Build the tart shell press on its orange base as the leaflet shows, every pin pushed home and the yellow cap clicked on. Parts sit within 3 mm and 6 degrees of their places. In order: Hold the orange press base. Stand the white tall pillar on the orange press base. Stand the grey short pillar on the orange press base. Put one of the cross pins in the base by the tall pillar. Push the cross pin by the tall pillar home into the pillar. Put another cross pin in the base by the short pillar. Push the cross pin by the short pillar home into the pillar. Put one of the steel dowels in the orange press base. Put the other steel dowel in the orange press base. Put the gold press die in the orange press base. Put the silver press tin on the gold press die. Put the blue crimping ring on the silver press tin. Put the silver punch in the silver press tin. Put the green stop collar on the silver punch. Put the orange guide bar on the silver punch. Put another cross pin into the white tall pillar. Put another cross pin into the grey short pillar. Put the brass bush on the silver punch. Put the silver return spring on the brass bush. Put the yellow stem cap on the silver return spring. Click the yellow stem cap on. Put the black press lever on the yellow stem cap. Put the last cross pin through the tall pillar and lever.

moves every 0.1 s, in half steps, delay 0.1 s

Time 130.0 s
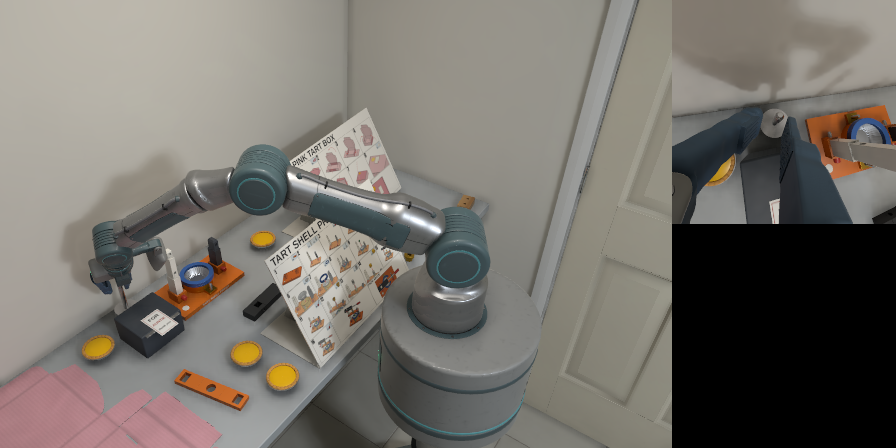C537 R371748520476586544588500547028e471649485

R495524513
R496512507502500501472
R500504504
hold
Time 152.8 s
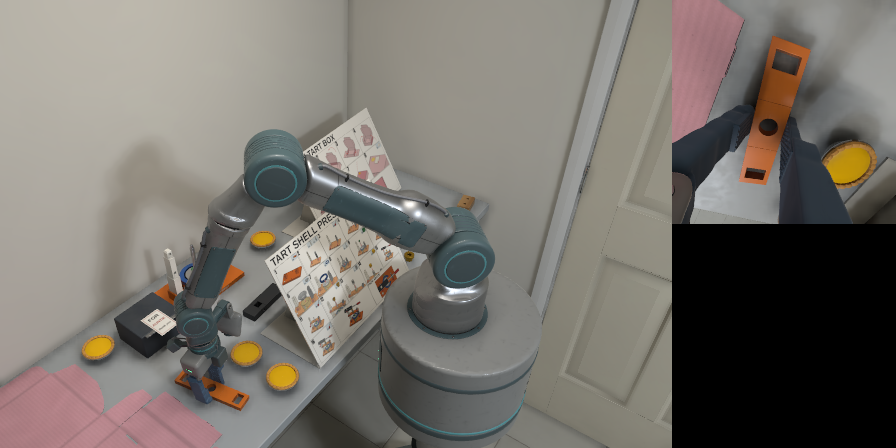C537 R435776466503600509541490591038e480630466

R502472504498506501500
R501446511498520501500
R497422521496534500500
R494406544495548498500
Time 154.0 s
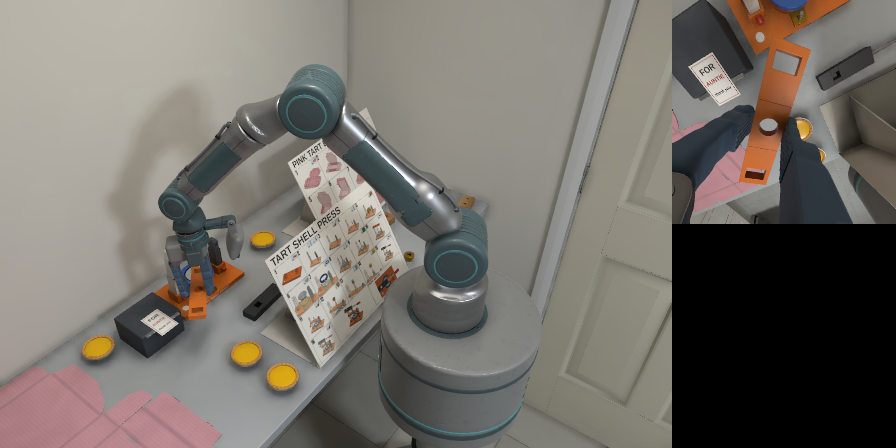C537 R429734503508600495599493512038e496611490

R476456613504562496500
R471466612504562498500
R466476610506562499500
R460494601506556498500
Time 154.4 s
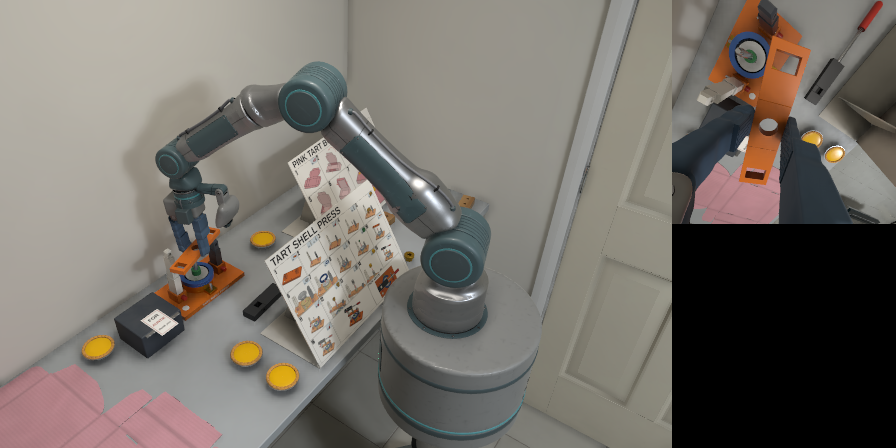C537 R423726528508599493593490465038e496614502

R457512585506544499500
R463520556504526500500
R474516530
R489508508
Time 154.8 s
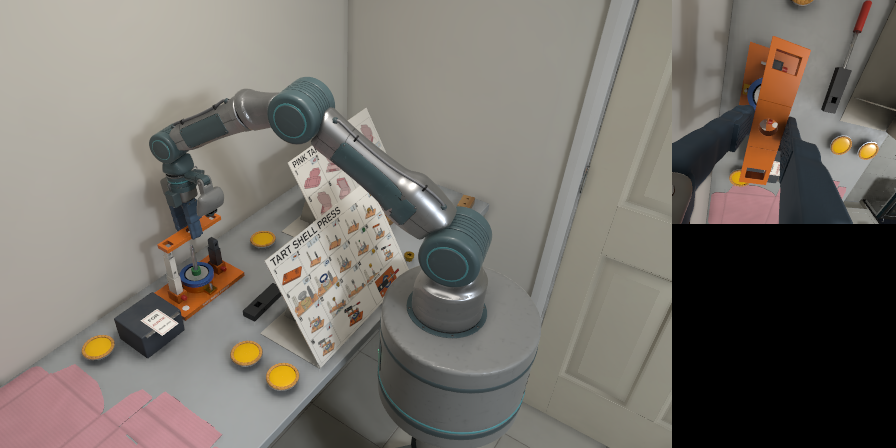C537 R414728544508599494580490440038e490626512

hold
hold
hold
hold
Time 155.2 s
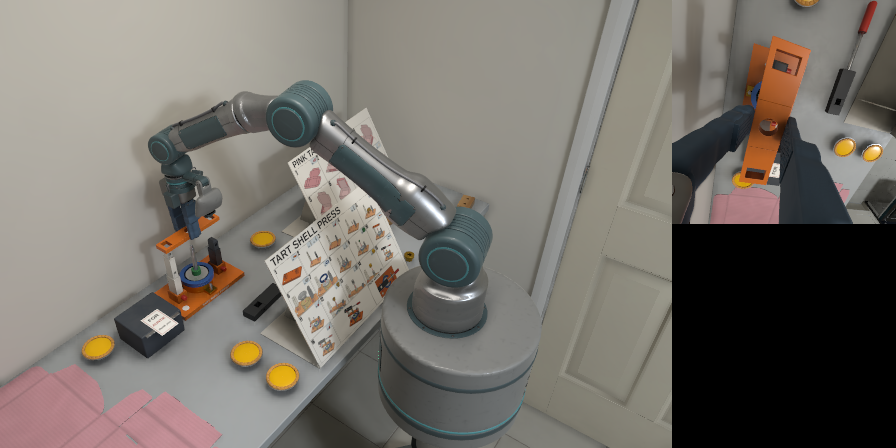C537 R413729545507600494580491441038e489628513

R502496499
R502496496
hold
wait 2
R500500500502498496500
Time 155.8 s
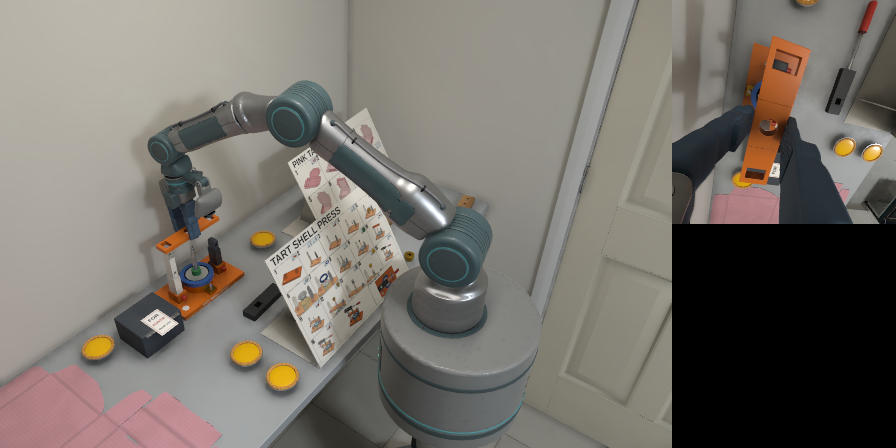C537 R413729545507600494580491441038e489628513

R500502500503496490500
R499506498507498482500
R498504497508500477500
R500504497507500483500
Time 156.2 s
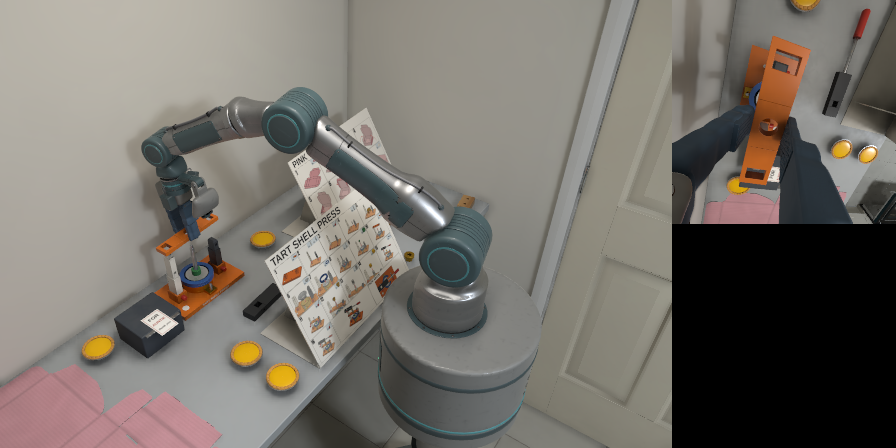C537 R413730545517598498580485441038e483636512

R502504496503500490500
R503504498
R504506499
hold
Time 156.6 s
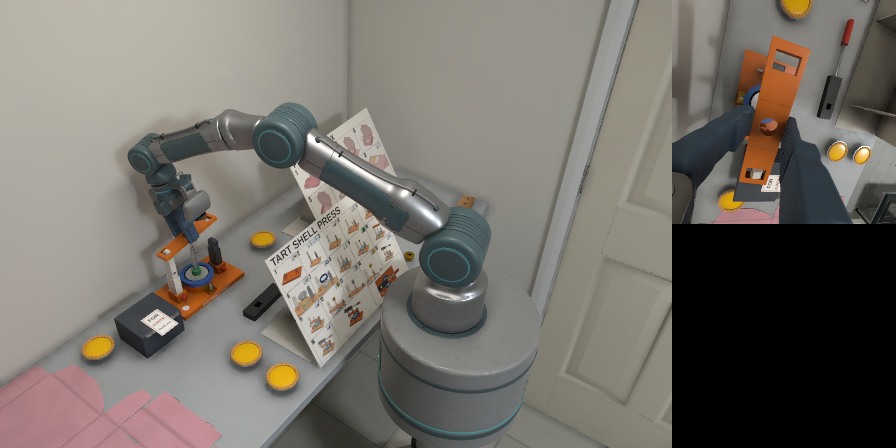C537 R412732544524597499578480441038e481639512

R504498499
R504496499
R504498499
R504500499501500504500
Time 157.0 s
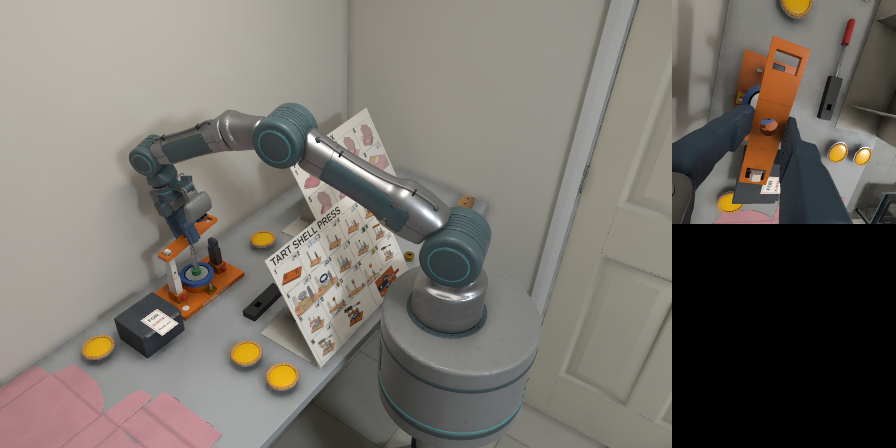C537 R413733545524597499578480441038e481639512

R504504499499500508500
R504506499495500511500
R502508499497500512500
R502508499497498512500
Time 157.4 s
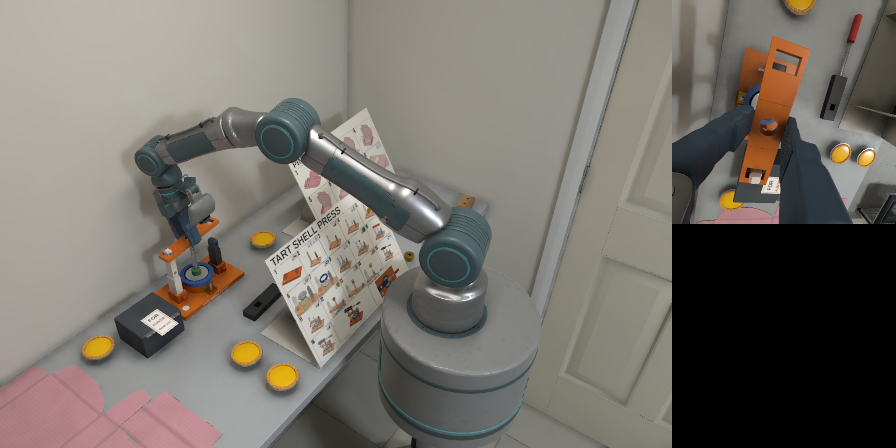C537 R413734545519598498579483441038e483636513

R503504498497498510500
R502500499
hold
hold
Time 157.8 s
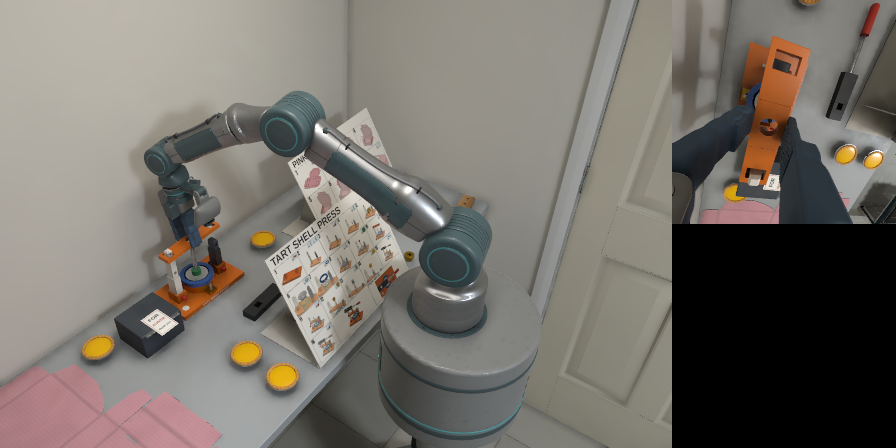C537 R413736545512599496581487442038e485633513

hold
R503506498500502503500
R502516496499502506500
R503522498497502507500
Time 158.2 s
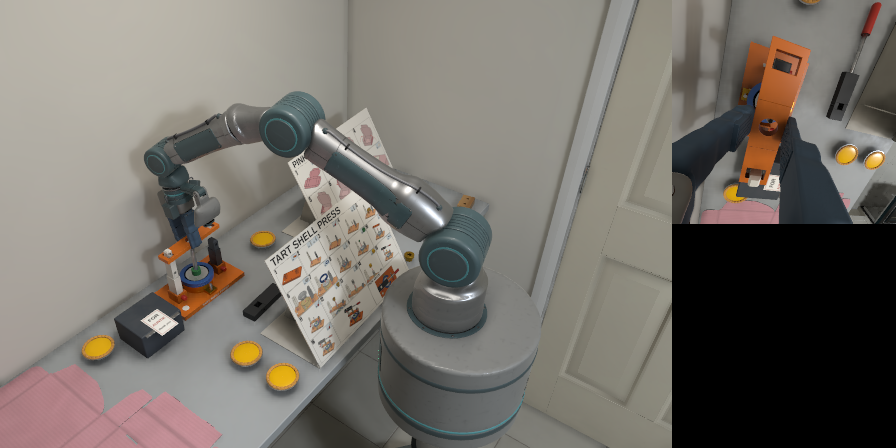C537 R413737545512599496580488442038e485634513

R503524498497502507500
R503530498
R500534497
R500536497
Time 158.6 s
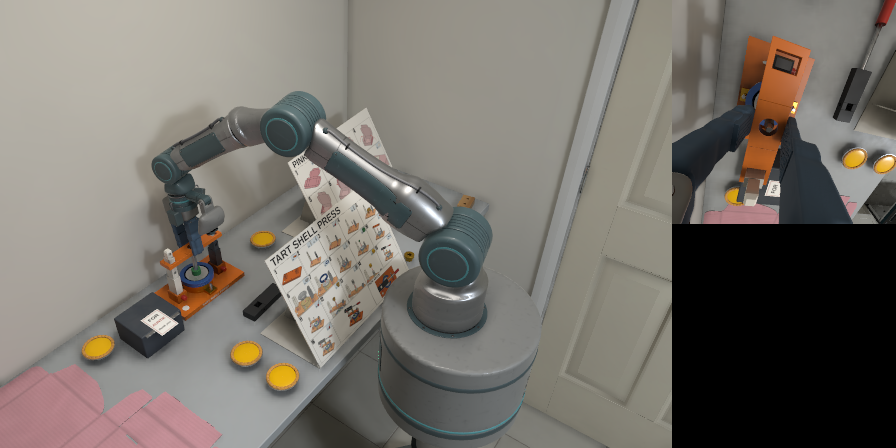C537 R413743545508599494580490441038e485634515

R503536498
R503526498
R502516499500500500513
R503506498
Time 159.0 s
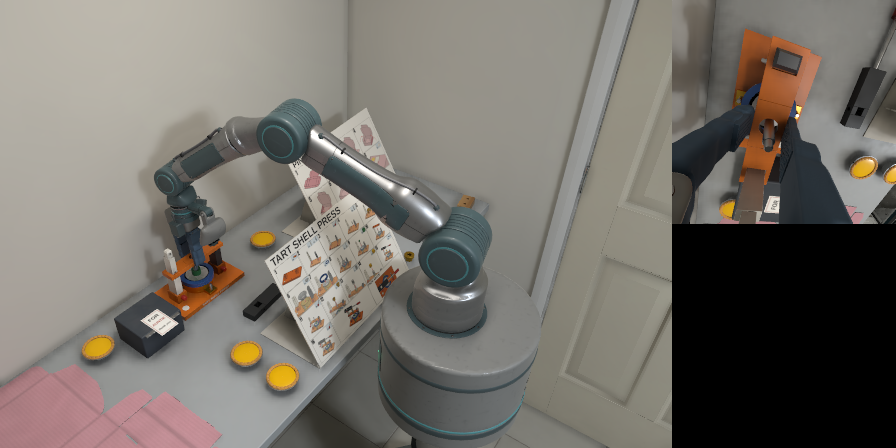C537 R413751545508599494580490441038e483639515

hold
hold
hold
R503492498
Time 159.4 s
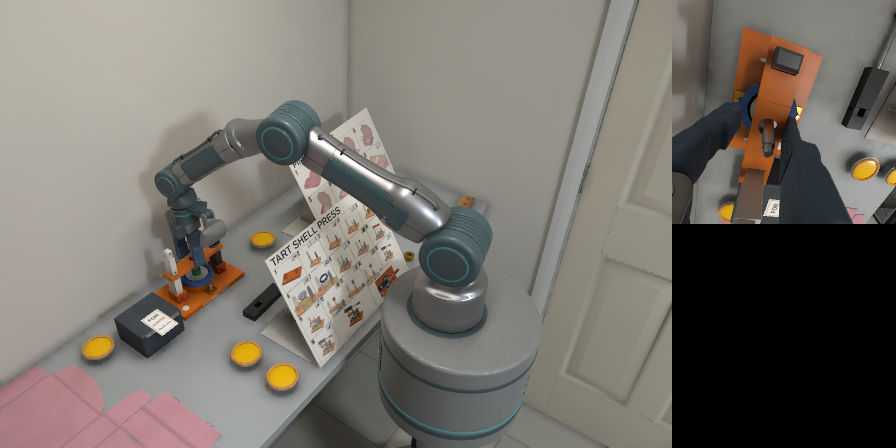C537 R413752545508599494580490441051e482639515

R505482496502502499500
R512470499504512495500
R520458503506524488473
R538434513506540482500
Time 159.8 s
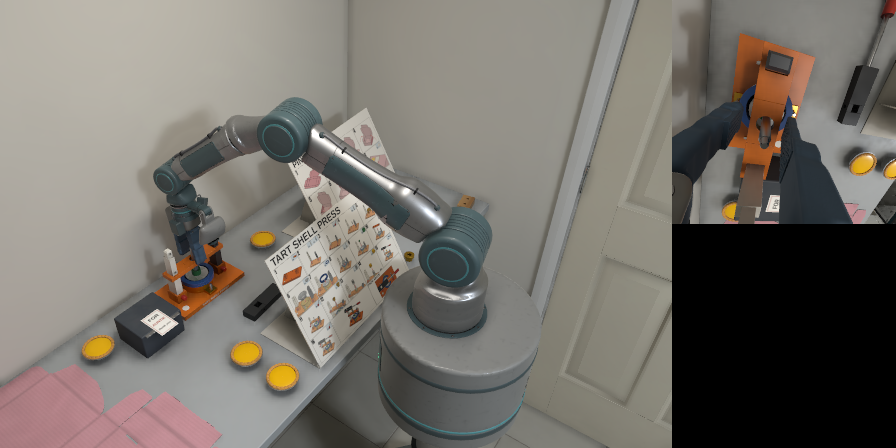C537 R415748545511599495576488436051e483637515

R560414522507552478500
R577404529505556480500
R581408532501556486500
R585414538497556489500
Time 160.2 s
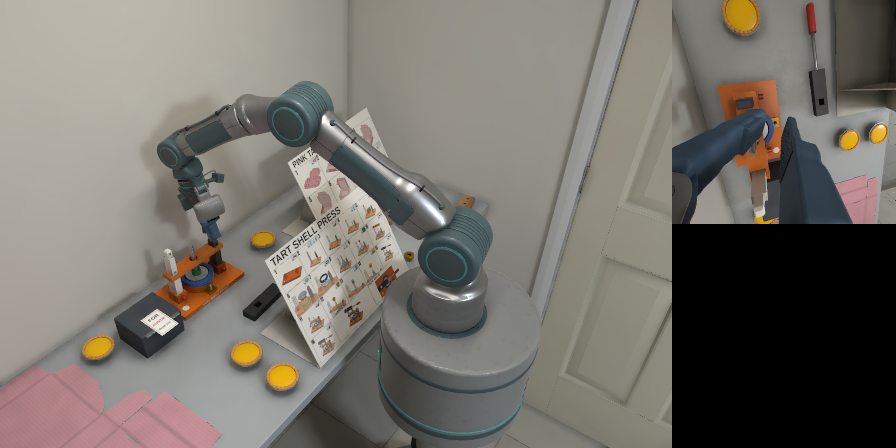C537 R428731550522597493545483412024e489629516

R588422542494556490500
R591430548490558492500
R594440552487558495500
R597450558484558498500
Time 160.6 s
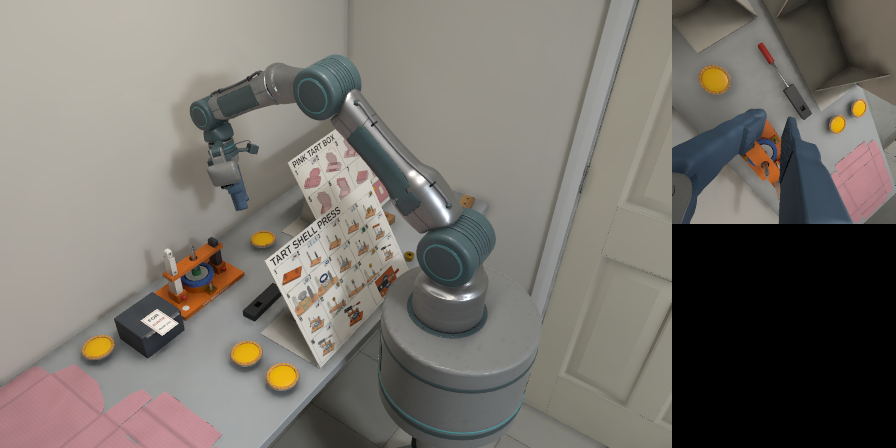C537 R446715559521595478503476403024e502618522

R596460559482556499500
R597472561480556499500
R596480562478556500500
R596490562473556501500
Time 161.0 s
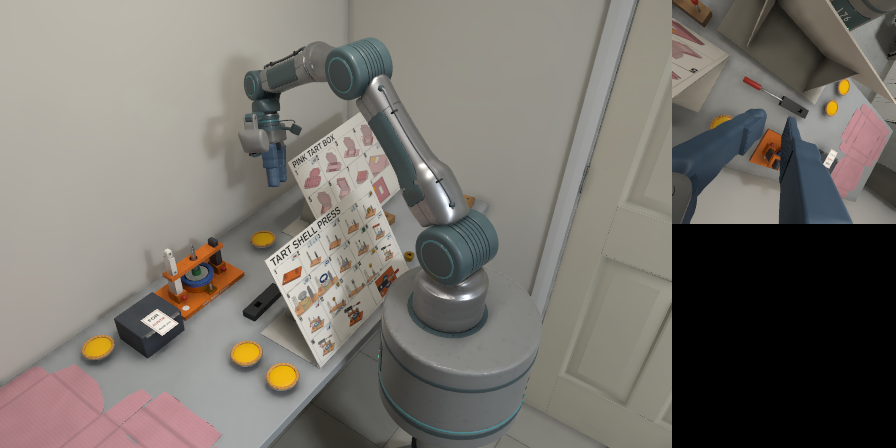C537 R467708573507590458463463415024e517613532

R595498562471556503500
R593506561470556502500
R591512559468554501500
R588522556466552501500
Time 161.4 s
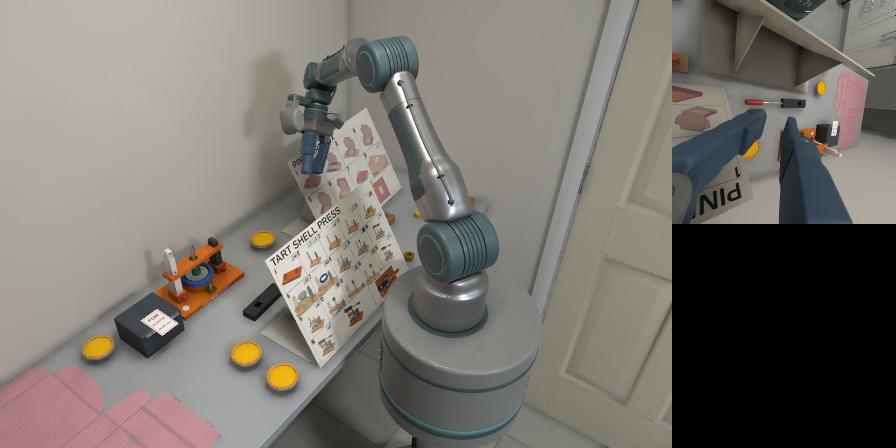C537 R487708587484579440434446447024e532616546

R585528555465552500500
R581536551463552498500
R579544545461550497500
R577552540462548496500
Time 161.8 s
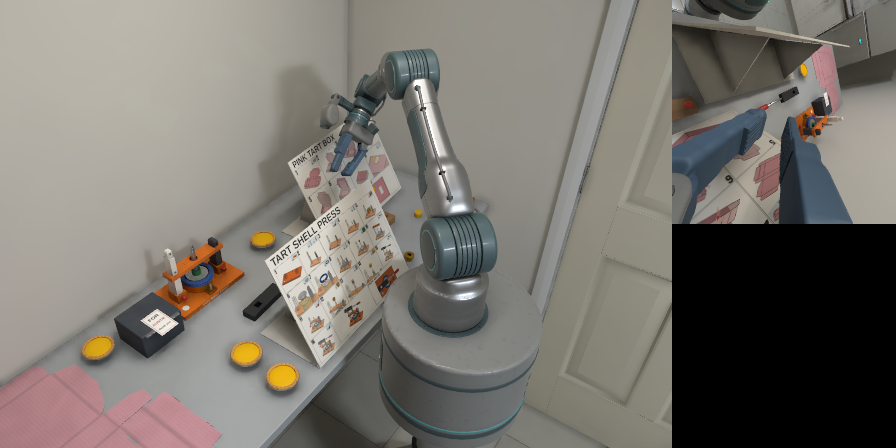C537 R505716600458561432422438493024e547628561

R573558538459548495500
R568564533459548493500
R565572530458546492500
R561574525457544491500
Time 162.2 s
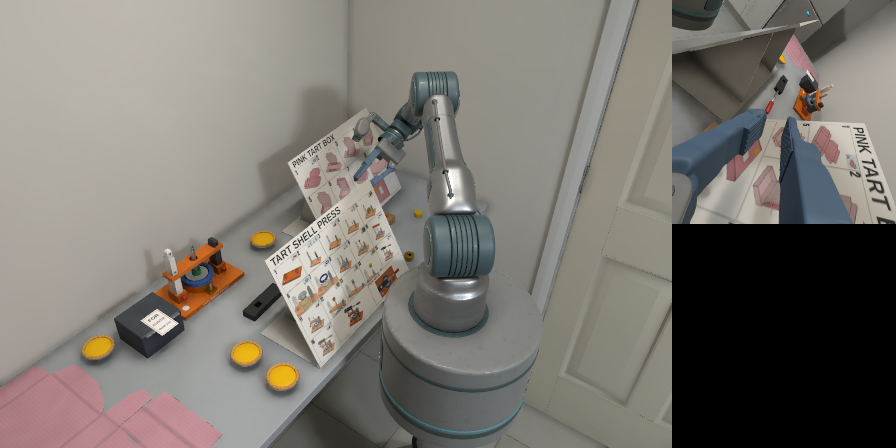C537 R522731609434540437426449545024e566649574

R556576523457544490500
R554576520455544488500
R549574516454542486500
R541566512458538484500
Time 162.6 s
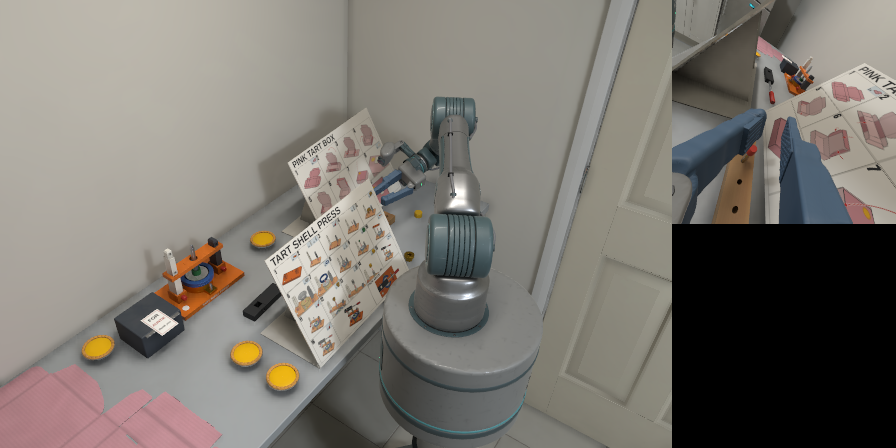C537 R534748615418526450444477580024e579667578

R532556510463534486500
R521538504473524490500
R511520500484514493500
R504506498
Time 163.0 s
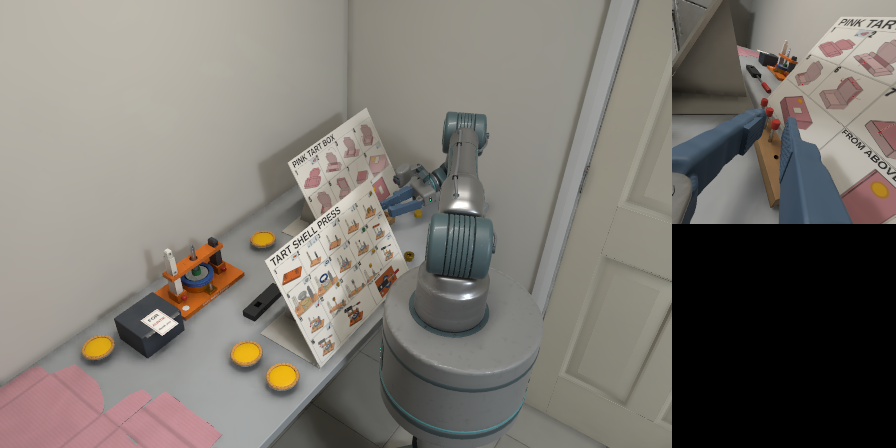C537 R539757616411523460458499591024e584674578

R501500498
hold
R501496498500500500500
hold
R500498496
R490500492503500499500
